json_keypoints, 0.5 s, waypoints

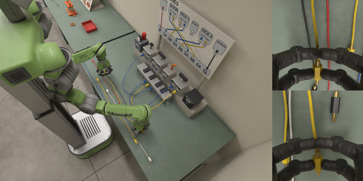R 340 -463 41, 0 0 -100, 99 13 0, 0, tips 18 -6 129, 18 4 129, -18 12 129, -18 -11 129. L 345 50 58, 2 -2 -100, -100 5 -2, 0, tips 18 8 127, 18 -4 126, -18 -12 130, -18 12 130. Base. Camera 115 -733 1049, 30 45 -84, 85 -53 2
{"right": {"points": [339.9, -462.7, 160.5, 329.6, -463.8, 40.5, 349.4, -461.3, 40.5], "thumb": [18.0, -5.9, 128.9], "index": [18.4, 3.6, 128.9], "middle": [-18.4, 11.8, 129.2], "ring": [-18.4, -11.5, 129.3]}, "left": {"points": [343.4, 51.9, 177.6, 335.3, 50.6, 57.4, 355.3, 49.5, 57.8], "thumb": [18.2, 7.6, 127.0], "index": [18.4, -4.3, 126.3], "middle": [-18.4, -11.9, 130.5], "ring": [-18.4, 12.0, 130.4]}, "base": [0.0, 0.0, 0.000]}

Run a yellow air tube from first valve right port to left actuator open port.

{"right": {"points": [344.8, -456.7, 163.5, 334.4, -458.2, 43.5, 354.1, -454.8, 43.4], "thumb": [18.5, 10.8, 116.0], "index": [18.4, -21.5, 107.5], "middle": [-18.4, -15.3, 109.2], "ring": [-18.4, 15.5, 109.0]}, "left": {"points": [347.3, 44.6, 184.1, 339.2, 42.9, 63.8, 362.4, 40.3, 64.6], "thumb": [18.2, 11.3, 129.5], "index": [18.4, -8.3, 128.9], "middle": [-18.4, -6.8, 129.0], "ring": [-18.4, 7.9, 128.9]}, "base": [0.0, -0.1, 0.000]}
